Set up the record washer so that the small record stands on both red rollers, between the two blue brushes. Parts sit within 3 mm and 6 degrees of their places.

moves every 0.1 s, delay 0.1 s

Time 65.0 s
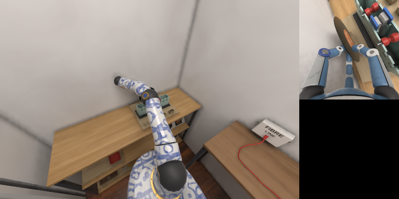C543 R482645429562570536472562427014t500485647i513508647m488507647e501591349

Rt500505500i495497500m504497500
Rt500505500i495497500m505497500
Rt500505500i499499500m505497500
Rt500507496i490494493m509495494
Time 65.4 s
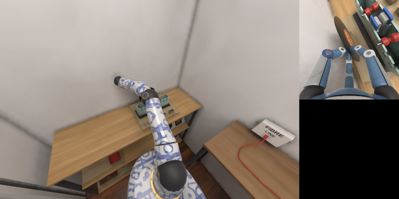C543 R482645429562570536472562427004t500490647i509505648m492504647e501591349

Rt500519487i474485479m524487480
Rt500529477i462479462m535481463
Rt500530475i461478458m536480460
Ri462478460
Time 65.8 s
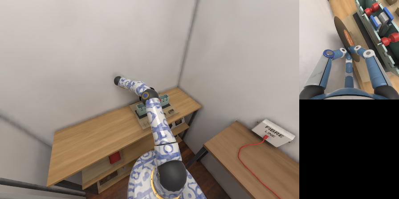C543 R482645429562570536472562427000t500494645i507504646m495503645e501591349

Rt500529477
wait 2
R500495500
R500489500
R500480500
R500473499
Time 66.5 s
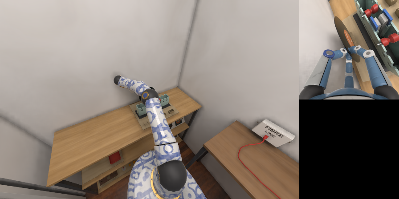C543 R482643429562570536472562427000t500495645i507504646m495503645e500590349

R501466497e501488496
R504462493e504484496
R508458488e511476492
R510457480499500500500e515469488
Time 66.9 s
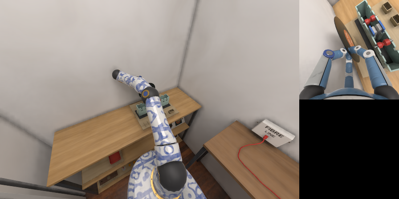C543 R483630427562570536472562427000t500495645i507504646m495503645e501585347

R515460473e520461482
R519467468
R521480465
R520492465
